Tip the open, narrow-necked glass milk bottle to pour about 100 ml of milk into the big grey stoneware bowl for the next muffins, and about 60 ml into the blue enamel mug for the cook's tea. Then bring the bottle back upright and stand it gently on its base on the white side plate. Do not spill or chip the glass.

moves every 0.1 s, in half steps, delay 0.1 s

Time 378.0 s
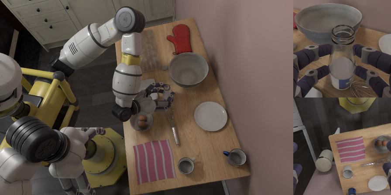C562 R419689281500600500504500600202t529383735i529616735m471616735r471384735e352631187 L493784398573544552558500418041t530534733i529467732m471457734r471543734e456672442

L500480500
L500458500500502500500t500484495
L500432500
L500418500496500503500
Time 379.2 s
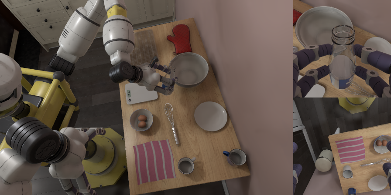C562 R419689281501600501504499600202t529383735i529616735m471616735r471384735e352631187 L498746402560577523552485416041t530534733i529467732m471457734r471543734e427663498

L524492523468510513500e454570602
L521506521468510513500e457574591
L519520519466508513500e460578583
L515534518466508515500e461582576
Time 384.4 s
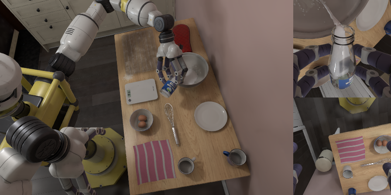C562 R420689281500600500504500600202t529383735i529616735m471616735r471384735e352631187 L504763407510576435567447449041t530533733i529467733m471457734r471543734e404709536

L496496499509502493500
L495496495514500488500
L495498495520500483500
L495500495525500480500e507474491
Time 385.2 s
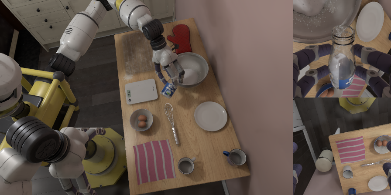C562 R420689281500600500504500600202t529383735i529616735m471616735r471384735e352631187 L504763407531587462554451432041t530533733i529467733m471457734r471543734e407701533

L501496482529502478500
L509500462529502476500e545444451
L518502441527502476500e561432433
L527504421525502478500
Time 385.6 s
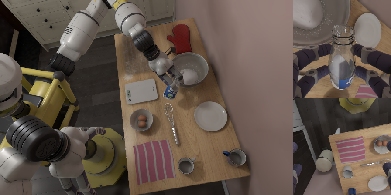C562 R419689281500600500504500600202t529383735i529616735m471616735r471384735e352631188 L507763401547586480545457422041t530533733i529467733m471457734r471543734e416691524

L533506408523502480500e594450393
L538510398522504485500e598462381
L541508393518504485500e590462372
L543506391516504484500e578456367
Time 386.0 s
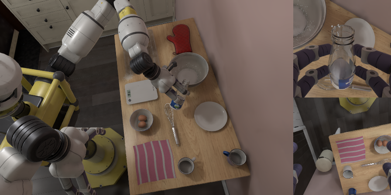C562 R420689281500600500504500600202t529383735i529616735m471616735r471384735e352631188 L516765381557582494539466415041t530533733i529467733m471457734r471543734e436680499

L541506391516504484500
L539508391516504484500
L541508393514504484500
L541508395516504484500e546484356
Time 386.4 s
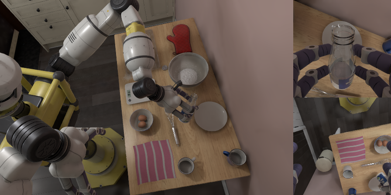C562 R420689281500600500504500600202t529383735i529616735m471616735r471384735e352631188 L525766359566575503535473410041t530533733i529467733m471457734r471543734e450674469

L541508395517504481500e537484349
L538508398523504478500
L533508408525504476500
L523506434525504476500
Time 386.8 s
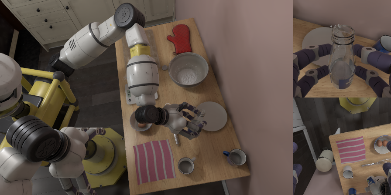C562 R420689281500600500504500600202t529383735i529616735m471616735r471384735e352631188 L534768339576564514530484406041t530534733i529467733m471457734r471543734e457672437

L513504462523504478500
L505502481519504481500
L503500493516502486500
L500500498513502490500t500486496m500537487r500463487
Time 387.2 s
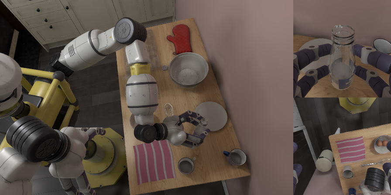C562 R420689281500600500504500600202t529383735i529616735m471616735r471384735e352631188 L536768333584551521527495404041t530534733i529467733m471457734r471543734e457672420

L498500500509502493500
hold
L500498500502500498500
hold
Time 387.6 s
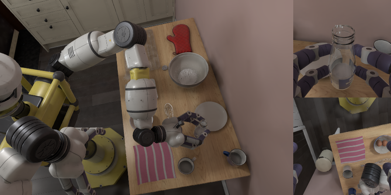C562 R420689281500600500504500600202t529383735i529616735m471616735r471384735e352631187 L536768333586546523526498404041t530534733i529467733m471457734r471543734e457672417

hold
L498498500
hold
hold
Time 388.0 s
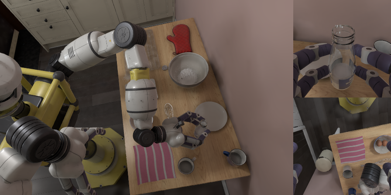C562 R420689281500600500504500600202t529383735i529616735m471616735r471384735e352631187 L536768333586546523526499404041t530534733i529467733m471457734r471543734e457672417

hold
hold
hold
hold
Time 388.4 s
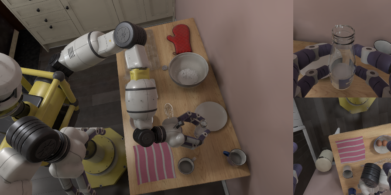C562 R420689281500600500504500600202t529383735i529616735m471616735r471384735e352631187 L536768333586546523526499404041t530534733i529467733m471457734r471543734e457672417

hold
hold
hold
hold
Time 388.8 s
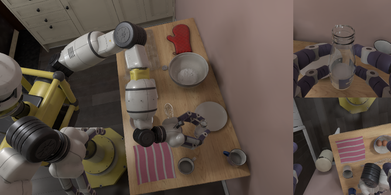C562 R420689281500600500504500600202t529383735i529616735m471616735r471384735e352631187 L536768333586546523526499404041t530534733i529467733m471457734r471543734e457672417

hold
hold
hold
hold
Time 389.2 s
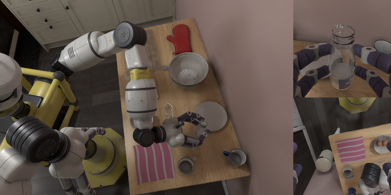C562 R420689281500600500504500600202t529383735i529616735m471616735r471384735e352631187 L536768333586546523526499404041t530534733i529467733m471457734r471543734e457672417

hold
hold
hold
hold
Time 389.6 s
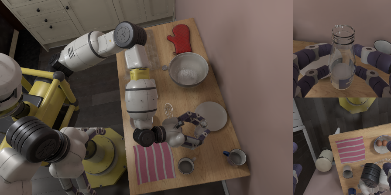C562 R420689281500600500504500600202t529383735i529616735m471616735r471384735e352631187 L536768333586546523526499404041t530534733i529467733m471457734r471543734e457672417

hold
hold
hold
hold
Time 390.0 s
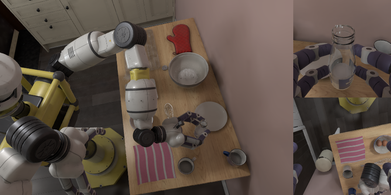C562 R420689281500600500504500600202t529383735i529616735m471616735r471384735e352631187 L536768333586546523526499404041t530534733i529467733m471457734r471543734e457672417

hold
hold
hold
hold
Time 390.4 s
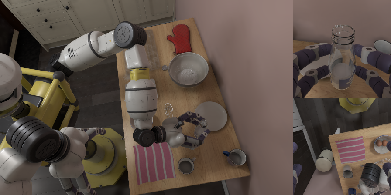C562 R420689281500600500504500600202t529383735i529616735m471616735r471384735e352631187 L536768333586546523526499404041t530534733i529467733m471457734r471543734e457672417

hold
hold
hold
hold
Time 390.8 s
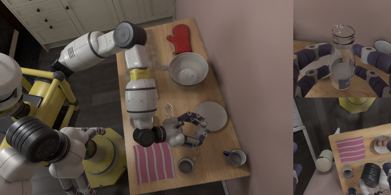C562 R420689281500600500504500600202t529383735i529616735m471616735r471384735e352631187 L536768333586546523526499404041t530534733i529467733m471457734r471543734e457672417

hold
hold
hold
hold
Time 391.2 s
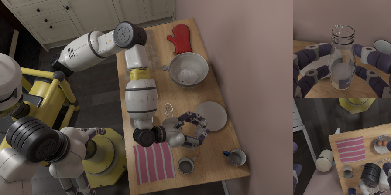C562 R420689281500600500504500600202t529383735i529616735m471616735r471384735e352631187 L536768333586546523526499404041t530534733i529467733m471457734r471543734e457672417

hold
hold
hold
hold
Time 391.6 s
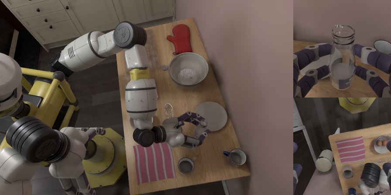C562 R420689281500600500504500600202t529383735i529616735m471616735r471384735e352631187 L536768333586546523526499404041t530534733i529467733m471457734r471543734e457672417

hold
hold
hold
hold
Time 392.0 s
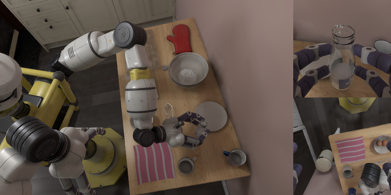C562 R420689281500600500504500600202t529383735i529616735m471616735r471384735e352631187 L536768333586546523526499404041t530534733i529467733m471457734r471543734e457672417

hold
hold
hold
hold
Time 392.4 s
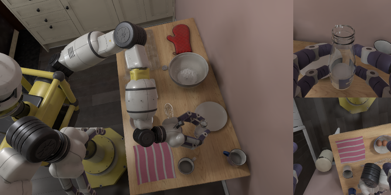C562 R420689281500600500504500600202t529383735i529616735m471616735r471384735e352631187 L536768333586546523526499404041t530534733i529467733m471457734r471543734e457672417

hold
hold
hold
hold
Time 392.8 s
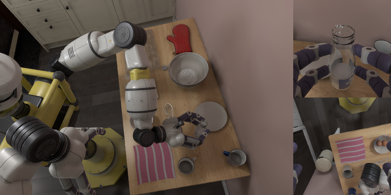C562 R420689281500600500504500600202t529383735i529616735m471616735r471384735e352631187 L536768333586546523526499404041t530534733i529467733m471457734r471543734e457672417

hold
hold
hold
hold
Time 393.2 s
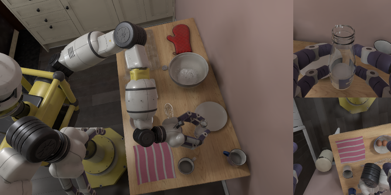C562 R420689281500600500504500600202t529383735i529616735m471616735r471384735e352631187 L536768333586546523526499404041t530534733i529467733m471457734r471543734e457672417

hold
hold
hold
hold
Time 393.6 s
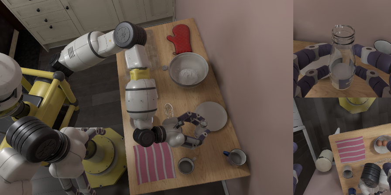C562 R420689281500600500504500600202t529383735i529616735m471616735r471384735e352631187 L536768333586546523526499404041t530534733i529467733m471457734r471543734e457672417

Lt500486496i501524492
hold
hold
hold
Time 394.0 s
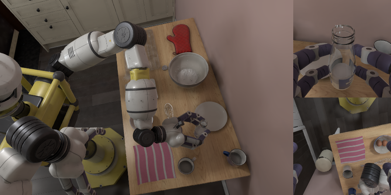C562 R420689281500600500504500600202t529383735i529616735m471616735r471384735e352631187 L536768333586546523526499404041t530534733i529467733m471457734r471543734e457672417

hold
hold
hold
hold
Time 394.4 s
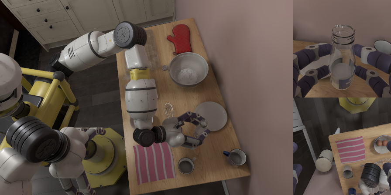C562 R420689281500600500504500600202t529383735i529616735m471616735r471384735e352631187 L536768333586546523526499404041t530534733i529467733m471457734r471543734e457672417

hold
hold
hold
hold
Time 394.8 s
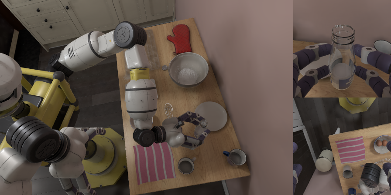C562 R420689281500600500504500600202t529383735i529616735m471616735r471384735e352631187 L536768333586546523526499404041t530534733i529467733m471457734r471543734e457672417

hold
hold
hold
hold
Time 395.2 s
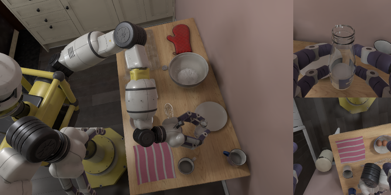C562 R420689281500600500504500600202t529383735i529616735m471616735r471384735e352631187 L536768333586546523526499404041t530534733i529467733m471457734r471543734e457672417

hold
hold
hold
hold
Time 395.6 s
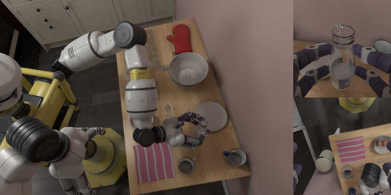C562 R420689281500600500504500600202t529383735i529616735m471616735r471384735e352631187 L536768333586546523526499404041t530534733i529467733m471457734r471543734e457672417

hold
hold
hold
hold
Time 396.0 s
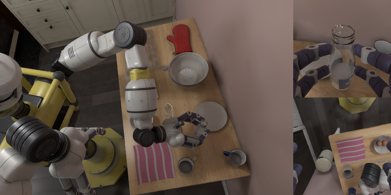C562 R420689281500600500504500600202t529383735i529616735m471616735r471384735e352631187 L536768333586546523526499404041t530534733i529467733m471457734r471543734e457672417

hold
hold
hold
hold
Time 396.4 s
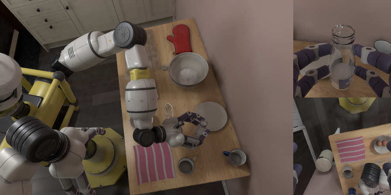C562 R420689281500600500504500600202t529383735i529616735m471616735r471384735e352631187 L536768333586546523526499404041t530534733i529467733m471457734r471543734e457672417

hold
hold
hold
hold
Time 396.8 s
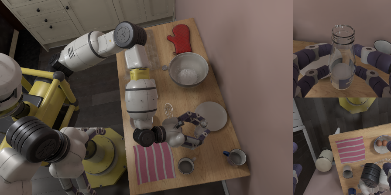C562 R420689281500600500504500600202t529383735i529616735m471616735r471384735e352631187 L536768333586546523526499404041t530534733i529467733m471457734r471543734e457672417

hold
hold
hold
hold
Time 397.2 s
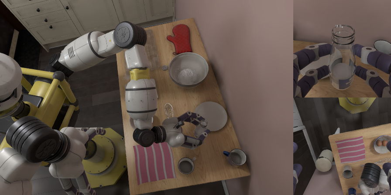C562 R420689281500600500504500600202t529383735i529616735m471616735r471384735e352631187 L536768333586546523526499404041t530534733i529467733m471457734r471543734e457672417

hold
hold
hold
L500496500494500503500
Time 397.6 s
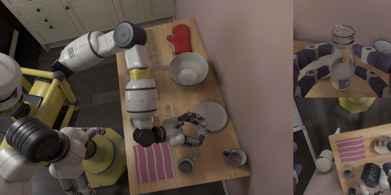C562 R420689281500600500504500600202t529383735i529616735m471616735r471384735e352631187 L536768333586546523526499404041t530534733i529467733m471457734r471543734e457672417

L500496500489500506500e500496526
L502496500481500509500
L505496493475502510500
L514496482469502513500
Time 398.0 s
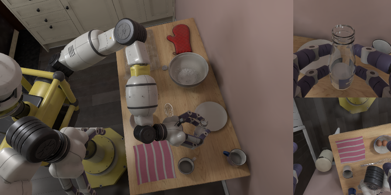C562 R419689281500600500504500600202t529383735i529616735m471616735r471384735e352631187 L537768332583553517527488404041t530534733i529467733m471457734r471543734e458673425

L524498468468502515500
L537500446468502513500e510524527
L548500426466504513500e513532508
L552502414467504511500e515538492
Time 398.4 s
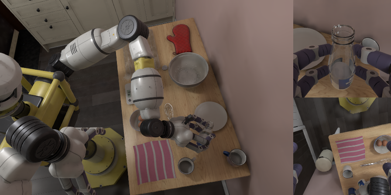C562 R419689281500600500504500600202t529383735i529616735m471616735r471384735e352631187 L544770321577564503529470409041t530534733i529467733m471457734r471543734e460678429

L555502409469504509500e517546479
L555504405471504508500e516548471
L557504407471504506500e513544468
L556504411470504504500
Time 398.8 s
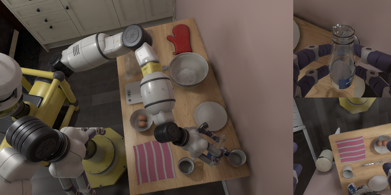C562 R420689281500600500504500600202t529383735i529616735m471616735r471384735e352631188 L556771302571570489532455417041t530534733i529467733m471457734r471543734e463688421

L555504409470506504500
L554502411467504507500
L551504418463504507500
L541502437463504507500
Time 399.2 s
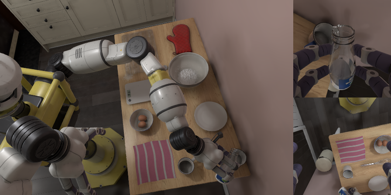C562 R420689281500600500504500600202t529383735i529616735m471616735r471384735e352631188 L567773283565572473535441427041t530534733i529467733m471457734r471543734e466699412

L530500459463502507500
L519496477465502507500
L511498490467502507500
L504498497473502506500
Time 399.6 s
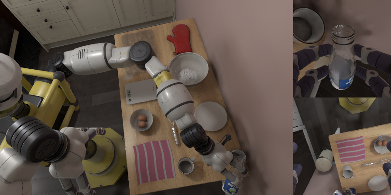C562 R420689281500600500504500600202t529383735i529616735m471616735r471384735e352631187 L572774276559568457540429442041t530534733i529467733m471457734r471543734e467708416

L500498500480502505500e505516534
L498496498488502502500
hold
hold
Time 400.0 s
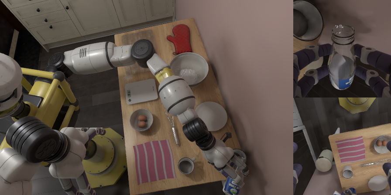C562 R419689281500600500504500600202t529383735i529616735m471616735r471384735e352631187 L572773276557565451541425448041t530534733i529467733m471457734r471543734e468710421

hold
hold
hold
hold
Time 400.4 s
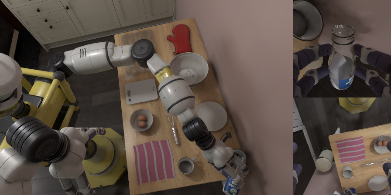C562 R419689281500600500504500600202t529383735i529616735m471616735r471384735e352631187 L572774276558565451541425448041t530534733i529467733m471457734r471543734e468710421

hold
hold
L500504500490500503500
L500512500481498509500
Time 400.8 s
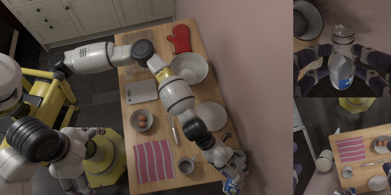C562 R419689281500600500504500600202t529383735i529616735m471616735r471384735e352631187 L572774275557565450541424450041t530534733i529467733m471457734r471543734e468711422

L501522504475500512500
L501524504471500512500
L503524506473500512500
L501524504475500510500
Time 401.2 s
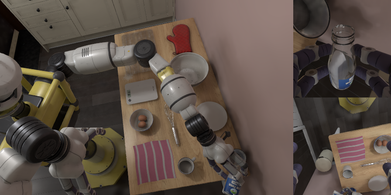C562 R420689281500600500504500600202t529383735i529616735m471616735r471384735e352631187 L572779275552560439549421464041t530534733i529467733m471457734r471543734e469720428

L503514504479500507500
L501500504481500507500
L501490504485500506500
L501490504485500506500
